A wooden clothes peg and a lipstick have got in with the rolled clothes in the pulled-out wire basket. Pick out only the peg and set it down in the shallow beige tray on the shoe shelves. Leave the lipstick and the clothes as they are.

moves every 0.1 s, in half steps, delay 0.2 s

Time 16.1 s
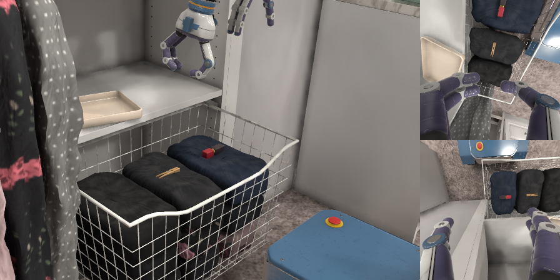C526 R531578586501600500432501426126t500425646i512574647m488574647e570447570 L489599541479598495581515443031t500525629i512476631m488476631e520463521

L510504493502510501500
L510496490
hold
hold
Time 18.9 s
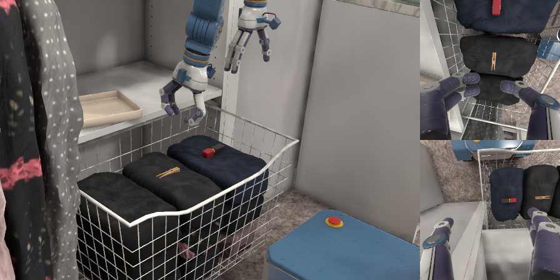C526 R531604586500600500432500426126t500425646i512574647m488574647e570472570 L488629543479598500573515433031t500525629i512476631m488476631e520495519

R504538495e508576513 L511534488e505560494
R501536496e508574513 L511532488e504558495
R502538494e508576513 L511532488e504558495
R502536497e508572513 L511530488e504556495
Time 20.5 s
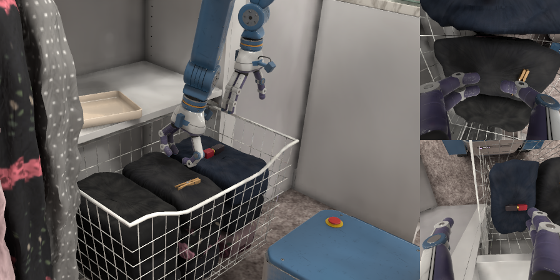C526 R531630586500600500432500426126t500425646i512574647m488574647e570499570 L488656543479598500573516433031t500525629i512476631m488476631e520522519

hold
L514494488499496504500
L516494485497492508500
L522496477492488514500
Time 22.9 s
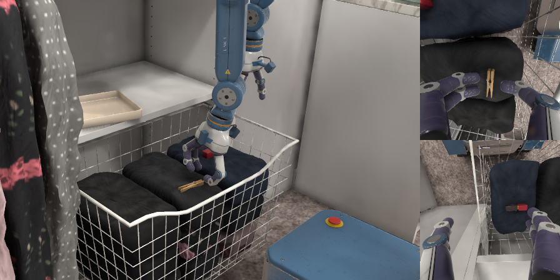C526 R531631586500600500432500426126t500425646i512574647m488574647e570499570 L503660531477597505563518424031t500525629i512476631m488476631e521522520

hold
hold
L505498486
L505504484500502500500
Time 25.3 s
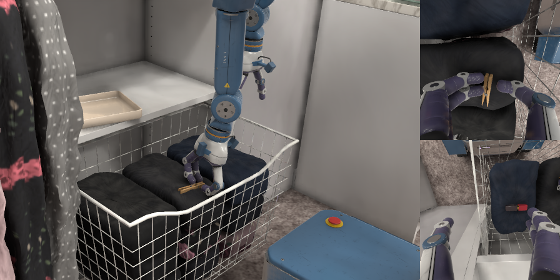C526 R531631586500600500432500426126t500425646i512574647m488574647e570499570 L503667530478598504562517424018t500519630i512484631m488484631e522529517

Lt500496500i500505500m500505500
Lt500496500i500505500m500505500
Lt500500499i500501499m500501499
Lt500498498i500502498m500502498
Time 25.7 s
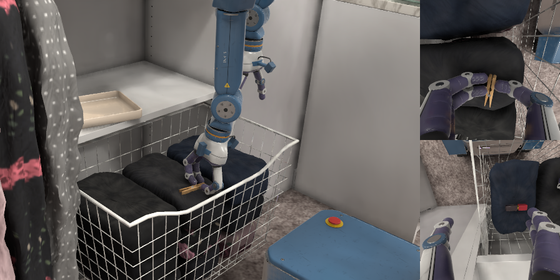C526 R531631586500600500432500426126t500425646i512574647m488574647e570499570 L503667530478598504562517424010t500515630i512489631m488489631e522529517

hold
Lt500497499i500503499m500503499
Lt500497499
hold
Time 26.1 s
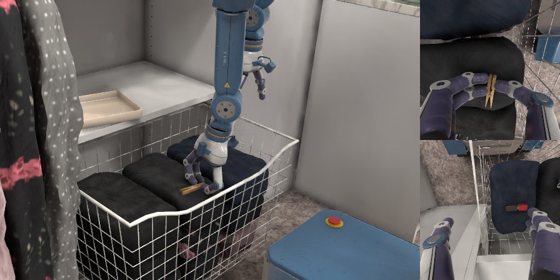C526 R531631586500600500432500426126t500425646i512574647m488574647e570499570 L503667530478597504562517424009t500515629i512490631m488489630e522529517

hold
hold
hold
hold
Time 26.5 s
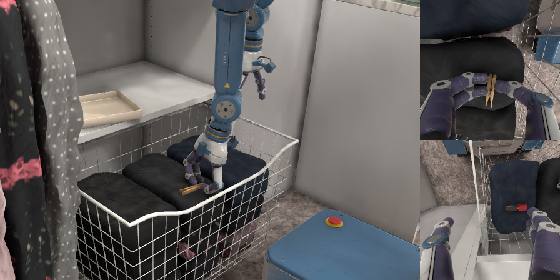C526 R531631586500600500432500426126t500425646i512574647m488574647e570499570 L503667530478597504562517424009t500515630i512490631m488490631e522529517

hold
hold
L504488488
L504484488
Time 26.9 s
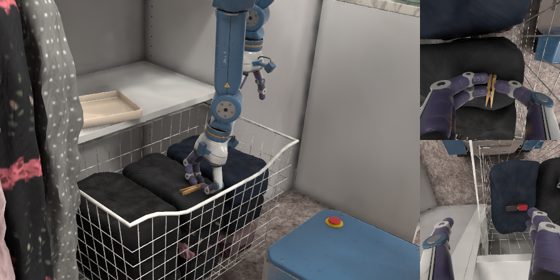C526 R531631586500600500432500426126t500425646i512574647m488574647e570499570 L503667530478597504562517424009t500515630i512490631m488490631e522529517

L506478489
L506474489502498501500
L500460493503492502500
L496446495505486504500
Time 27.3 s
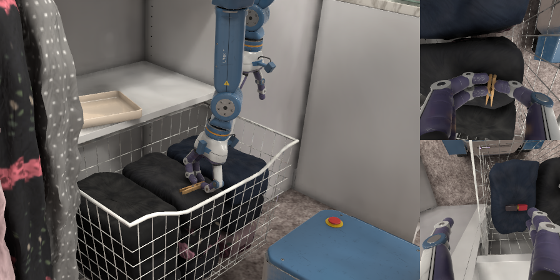C526 R531631586500600500432500426126t500425646i512574647m488574647e570499570 L503665530478598504562517424008t500515630i512490631m488490631e521527517

L486428505505480506500
L475416514505476506500
L463414520505476506500
L459418522505478506500
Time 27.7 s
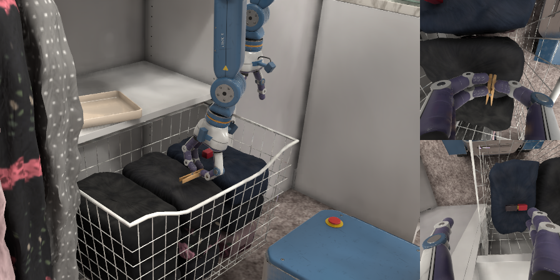C526 R531631586500600500432500426126t500425646i512574647m488574647e570499570 L501655531476597506568521430008t500515630i512490631m488490631e520517521

L453424523507480508500
L449430525508482506500
L444434525508482506500
L442440524508482506500
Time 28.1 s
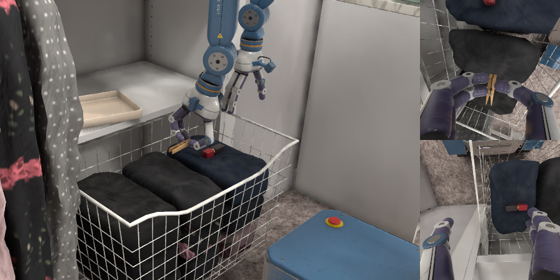C526 R531631586500600500432500426126t500425646i512574647m488574647e570499570 L492639537470595506577528443008t500515630i512490631m488490631e519502523

L438446524507484508500
L437452521507484508500
L432456522510484507500
L430464520511484508500
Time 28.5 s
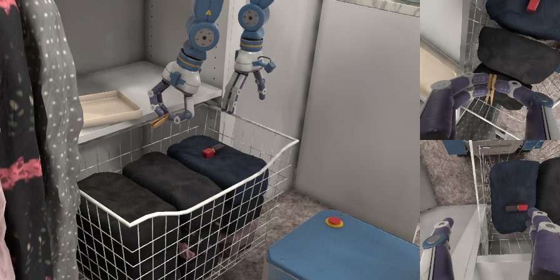C526 R531631586500600500432500426126t500425646i512574647m488574647e570499570 L478627545466594507583533455008t500515630i512490631m488490631e517493522

L427474518513486510500
L425480517513486510500
L428490514514486511500
L436498512514486511500
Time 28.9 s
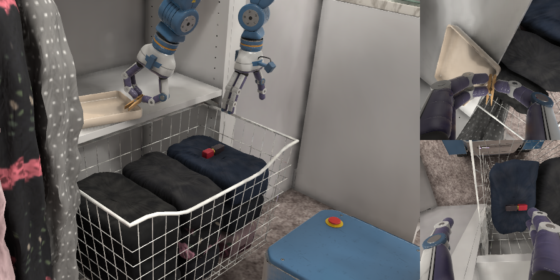C526 R531631586500600500432500426126t500425646i512574647m488574647e570499570 L460620553460591509585540467008t500515630i512490631m488490631e513493519

L452504504513488510500
L467506501512492507500
L484506495508494506500
L496504492506496505500
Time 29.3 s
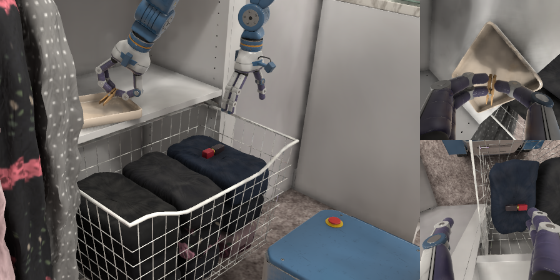C526 R531631586500600500432500426126t500425646i512574647m488574647e570499570 L444620558454588514586548480008t500515630i512490631m488490631e510502515

L507498490
hold
hold
hold
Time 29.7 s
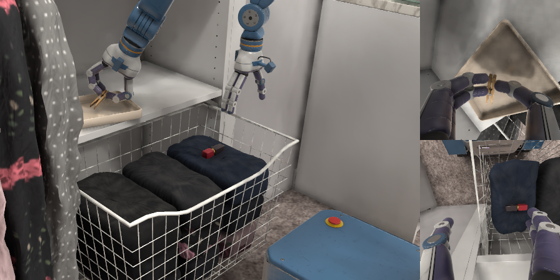C526 R531631586500600500432500426126t500425646i512574647m488574647e570499570 L439622559452586516585550484008t500515630i512490631m488490631e509508513

Li500503498m500501500
hold
L520492487
hold
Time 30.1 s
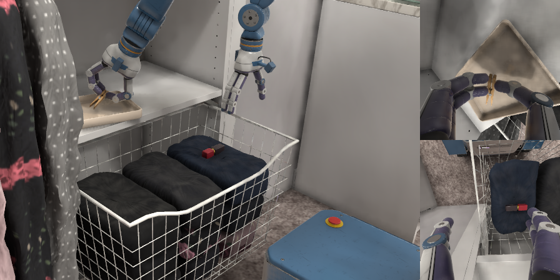C526 R531631586500600500432500426126t500425646i512574647m488574647e570499570 L439622559452586516585550484008t500515630i512490631m488490631e509508513

hold
hold
L514494488501498506500
L509498492502496507500
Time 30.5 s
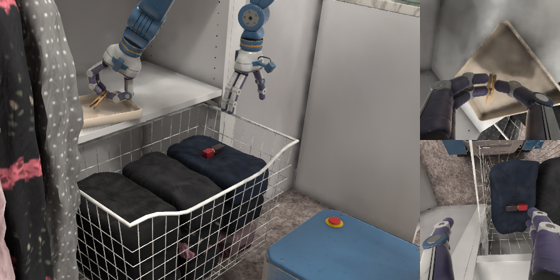C526 R531631586500600500432500426126t500425646i512574647m488574647e570499570 L439622559452586516585550484008t500515630i512490631m488490631e510508513

L503504492504494508500
L502508491507494508500
L503508490508496506500
L507506488508496503500
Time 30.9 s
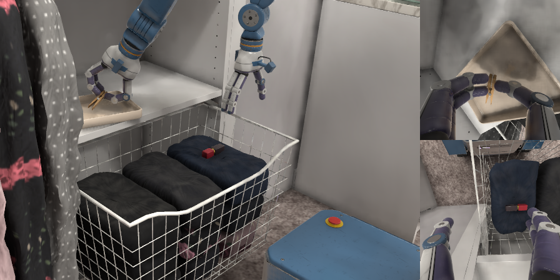C526 R531631586500600500432500426126t500425646i512574647m488574647e570499570 L437623560449585516584553487008t500515630i512490631m488490631e510511513

L512502487505498504500
L517498488505498504500
hold
hold
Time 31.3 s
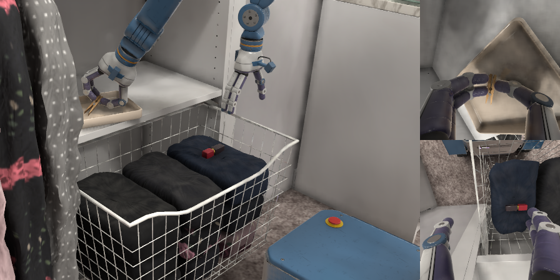C526 R531631586500600500432500426126t500425646i512574647m488574647e570499570 L435627561447583519583555492008t500515630i512490631m488490631e511518512

hold
hold
hold
L523488482
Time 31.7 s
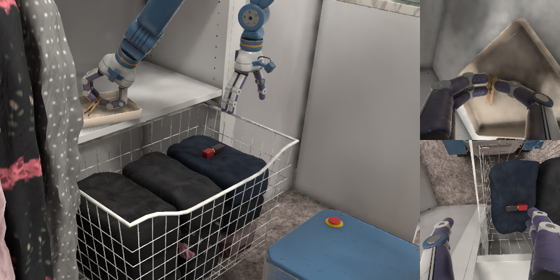C526 R531631586500600500432500426126t500425646i512574647m488574647e570499570 L434627561447582520583556493008t500515630i512490631m488490631e511519511

hold
hold
hold
L520484483t500498499i500501500m500501500
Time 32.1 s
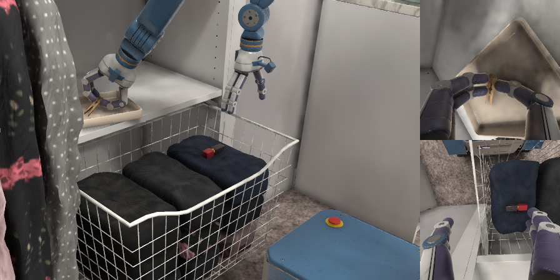C526 R531631586500600500432500426126t500425646i512574647m488574647e570499570 L435627561447582520583556493008t500515630i512490631m488490631e511519512

L518482483t500499500i500501500m500501500
L516482485t500502500i500498500m500498500
L518482483t500505500i500496500m500495500
L520480483499502502500t500510499i500487499m500487499
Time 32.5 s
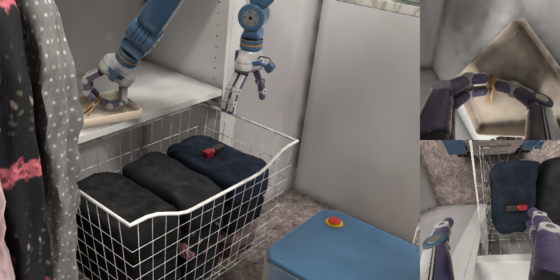C526 R531631586500600500432500426126t500425646i512574647m488574647e570499570 L434627561447582520583556493009t500516630i512490631m488490631e511518512

L526478482497504500500t500512499i500484499m500485499
L535474479494504498500t500508500i500488500
L548468476490506497500
L566466472486510495500
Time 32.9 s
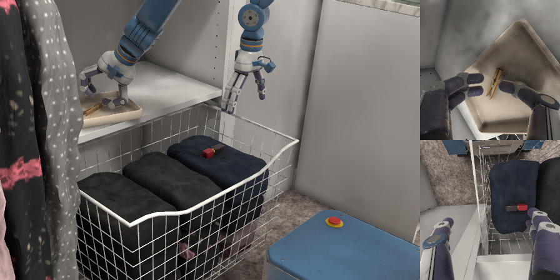C526 R531631586500600500432500426126t500425646i512574647m488574647e570499570 L434625561447583520583555491028t500524629i512480630m488480631e510516512

L581468468483512492500
L593476462483512492500t500499500
L601486458483514492500
L602494456485514494500
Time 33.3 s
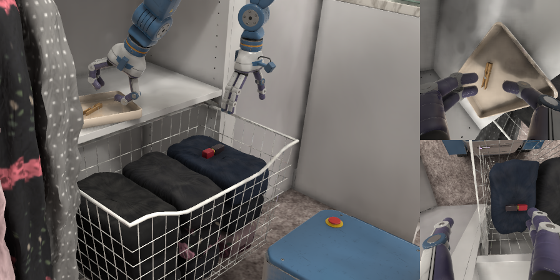C526 R531631586500600500432500426126t500425646i512574647m488574647e570499570 L443620558452586515584550480038t500528630i512474631m488473630e510503515

L599498454488512493500
L584500458489510494500
L569500461494508495500
L548500469495504496500
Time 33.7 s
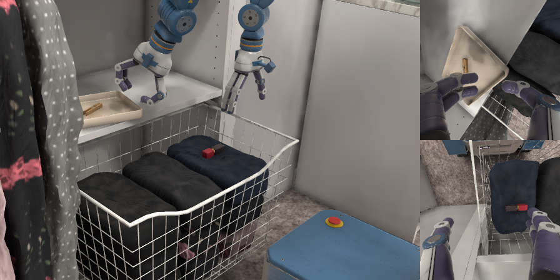C526 R531631586500600500432500426126t500425646i512574647m488574647e570499570 L461619553458590510584543466037t500527630i512474631m488473630e514492519

L535500473497502498500
L523500479
hold
hold
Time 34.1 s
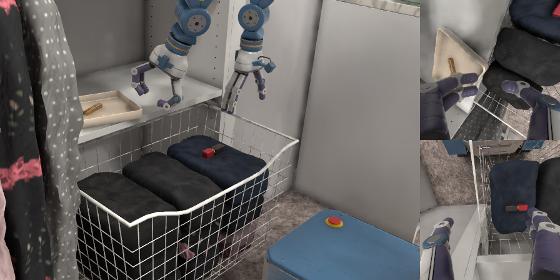C526 R531631586500600500432500426126t500425646i512574647m488574647e570499570 L470619549460591508583539460037t500527630i512474631m488473630e516489521

L511498486
hold
hold
hold
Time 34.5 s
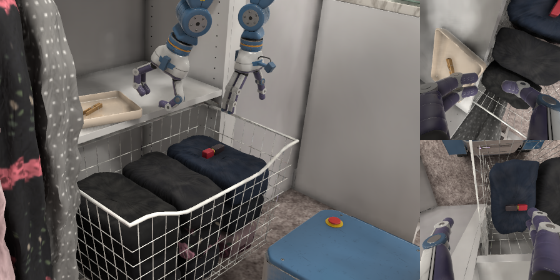C526 R531631586500600500432500426126t500425646i512574647m488574647e570499570 L471619549461592508583539460037t500527630i512474631m488473630e516489521

hold
hold
hold
hold
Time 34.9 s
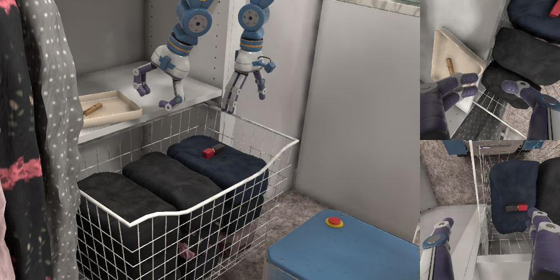C526 R531631586500600500432500426126t500425646i512574647m488574647e570499570 L471619549461592508583539460037t500527630i512474631m488473630e516489521

done
